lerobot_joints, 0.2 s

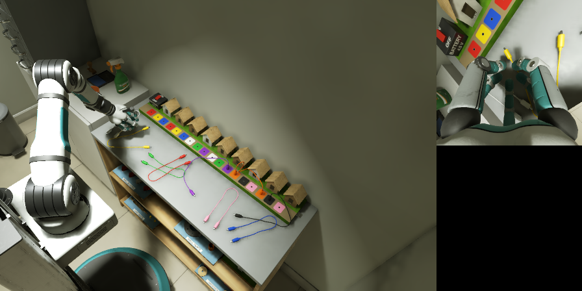R joints -49 55 92 -66 35 -58, 571 383 83, 55 -17 -82, -78 24 -58, 28, tips 0 -22 147, 21 -7 147, 13 18 147, -13 18 146, -21 -7 146. Torso joints 774. Base. Camera 17 -603 1203, 51 39 -77, 66 -75 6
{"j1.pos": -48.7, "j2.pos": 55.4, "j3.pos": 92.1, "j4.pos": -65.6, "j5.pos": 35.3, "j6.pos": -57.6, "grip.pos": 18, "thumb_x.pos": 0.0, "thumb_y.pos": -22.2, "thumb_z.pos": 146.9, "index_x.pos": 20.7, "index_y.pos": -6.9, "index_z.pos": 146.8, "middle_x.pos": 12.9, "middle_y.pos": 17.9, "middle_z.pos": 147.0, "ring_x.pos": -12.9, "ring_y.pos": 17.9, "ring_z.pos": 146.3, "little_x.pos": -20.8, "little_y.pos": -6.9, "little_z.pos": 146.4, "t1.pos": 774.4, "forward.pos": 0.0, "left.pos": 0.0, "turn_left.pos": 0.0}

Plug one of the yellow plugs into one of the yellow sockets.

{"j1.pos": -48.1, "j2.pos": 56.4, "j3.pos": 91.0, "j4.pos": -65.8, "j5.pos": 35.1, "j6.pos": -58.0, "grip.pos": 18, "thumb_x.pos": 0.0, "thumb_y.pos": -21.6, "thumb_z.pos": 146.1, "index_x.pos": 20.5, "index_y.pos": -6.9, "index_z.pos": 146.5, "middle_x.pos": 12.8, "middle_y.pos": 18.2, "middle_z.pos": 146.7, "ring_x.pos": -12.8, "ring_y.pos": 17.3, "ring_z.pos": 146.7, "little_x.pos": -20.1, "little_y.pos": -7.1, "little_z.pos": 146.3, "t1.pos": 774.3, "forward.pos": 0.0, "left.pos": 0.0, "turn_left.pos": 0.0}
